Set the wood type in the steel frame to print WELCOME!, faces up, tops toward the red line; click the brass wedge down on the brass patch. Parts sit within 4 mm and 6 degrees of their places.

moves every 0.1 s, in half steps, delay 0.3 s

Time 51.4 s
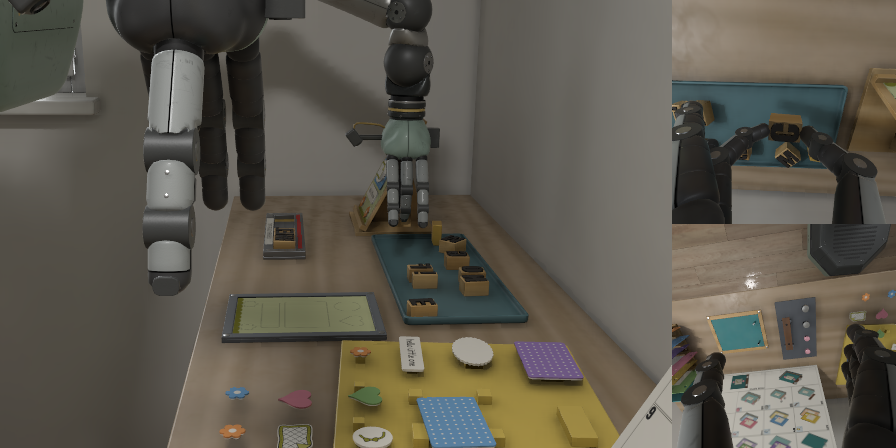C515 R481526350499600500499500600126t500425645i523574647m500574647r477574647e410430339 L528577564500600497505503600031t500526644i523412640m500477646r477419644e465476594

L412498539498582502500i500502501
L406500544500580500500i500501501e424494544
L404500546500576500500
L410504546500568502500
L418508545500558502500i500497498
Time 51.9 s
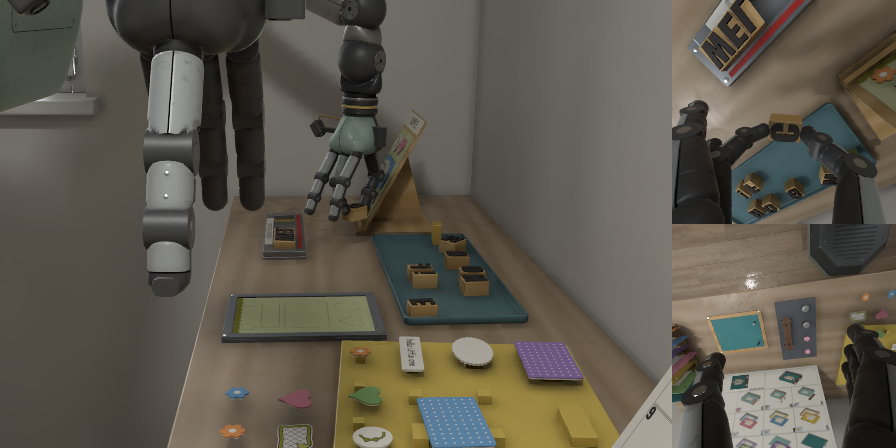C515 R481526351499600500499500600126t500425645i523574647m500574647r477574647e410430339 L507576571498600497572503570031t500526644i523416643m500477646r477422645e450475605

L430514538500548500500
L443520531500538500500
L462526521500524502500
L479526510500512502500
L492522505500506500500
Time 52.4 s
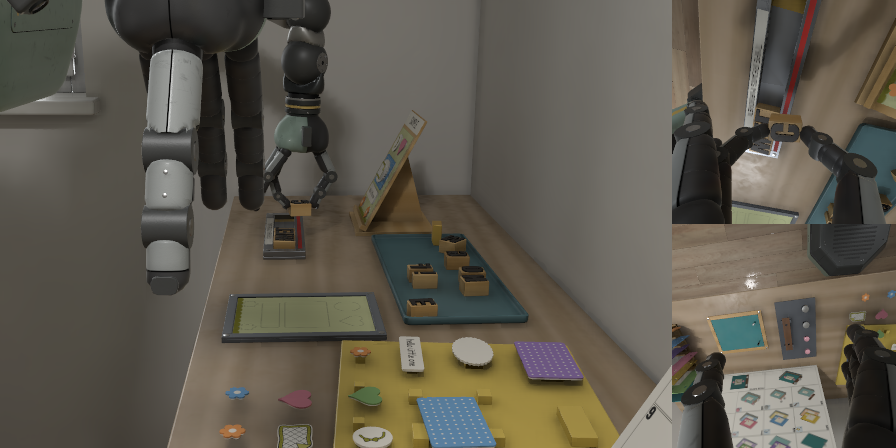C515 R480526351499600500499500600126t500425645i523574647m500574647r477574647e411430340 L485579583497600500598503517031t500526644i523415642m500477646r477422645e427478614

L496516502
L498510500
hold
L498500500
hold
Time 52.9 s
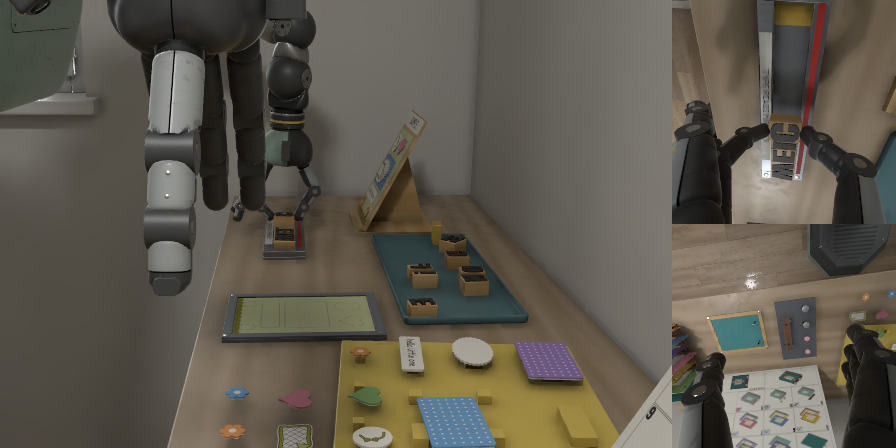C515 R481526351499600500499500600126t500425645i523574647m500574647r477574647e411430340 L479585586496600500600504505031t500526644i523415642m500477646r477422645e423480615

hold
L498502500
L500506498500498500500
L500510498
L498510498
L498508496
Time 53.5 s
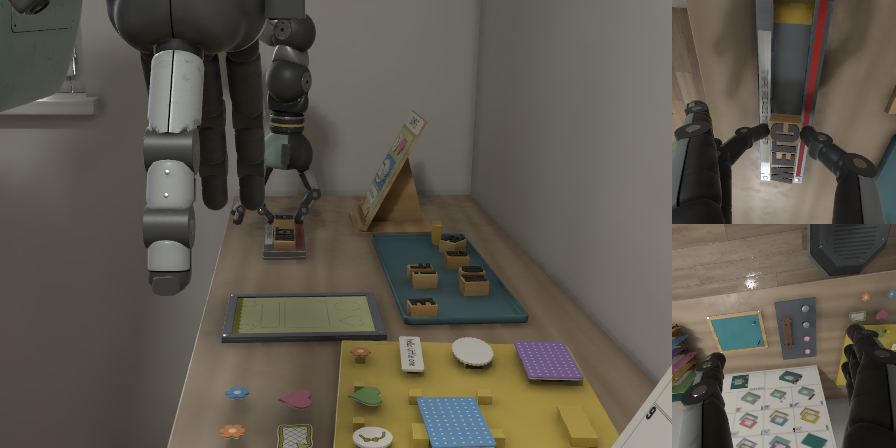C515 R481526351499600500499500600126t500425645i523574647m500574647r477574647e411430340 L479586586497600500600503505031t500526644i523415642m500477646r477422645e424480615

L498508496
L498506496
L498504498
hold
hold
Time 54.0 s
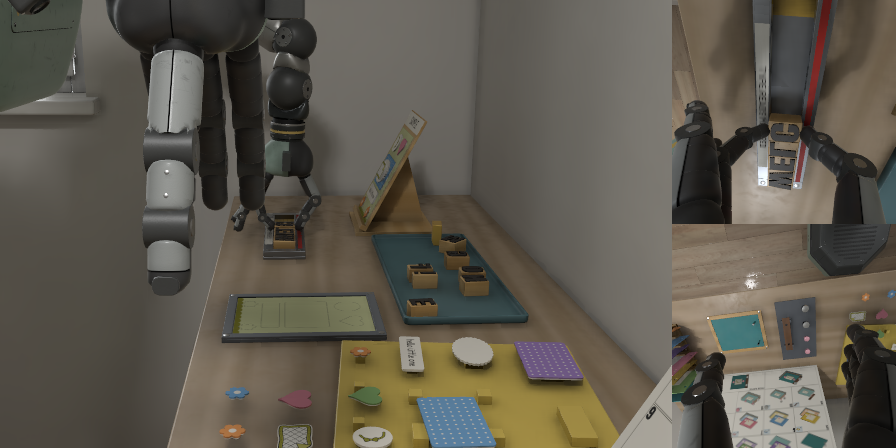C515 R481526351499600500499500600126t500425645i523574647m500574647r477574647e411430340 L479589586496600500600504506031t500526644i523415642m500477646r477422645e425480615

Lt500495499m500508498
Lt500498500i500499499m500503500
Lt500501500i500499500m500499500
hold
Lt500501500
Lt500502500m500499500
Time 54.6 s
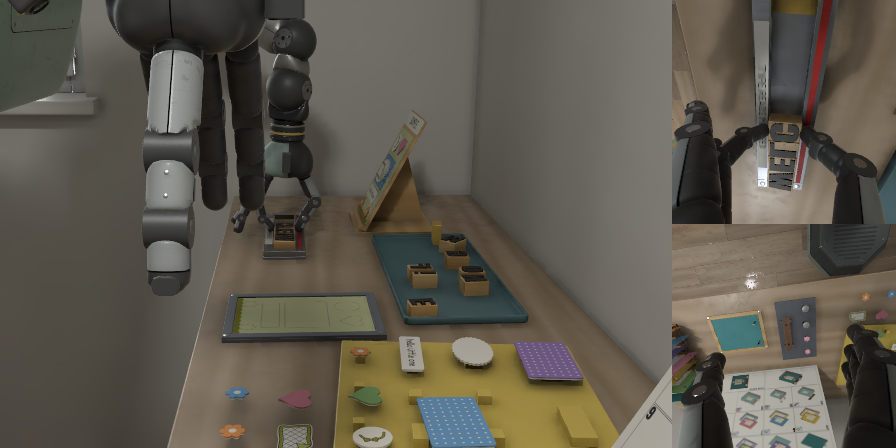C515 R481526351499600500499500600126t500425645i523574647m500574647r477574647e411430340 L479589585497600500600503506032t500526644i523415643m500477647r477422645e426480614

Lt500504500i500498499m500497500r500497499
Lt500504500i500499500m500496500
Lt500504500i500499499m500497500
Lt500504500
L498498500t500504500
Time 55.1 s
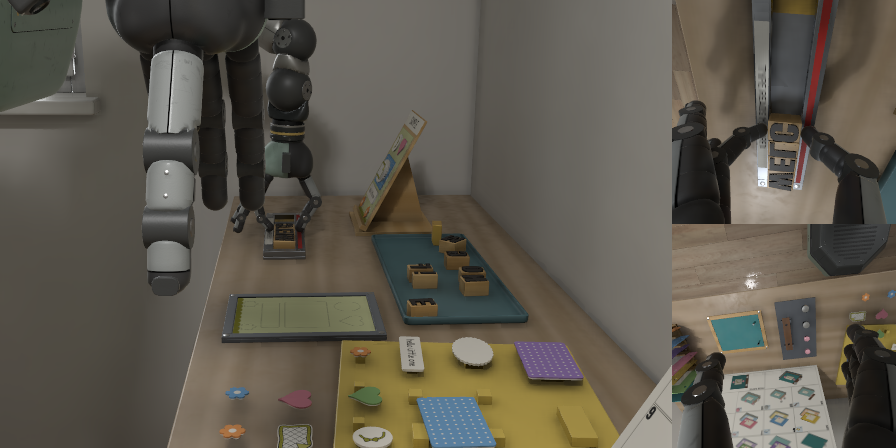C515 R481526351499600500499500600126t500425645i523574647m500574647r477574647e411430340 L479589585497600500600503506037t500528644i523413641m500474647r477420645e426480614

L498490500t500506501i500492495m500498500r500490494
L498480498t500504501i500489492r500485490
L500466496t500500501i500489492m500498500r500483489
L505456492t500498500i500492493r500487491
L522452476i500493494r500492494
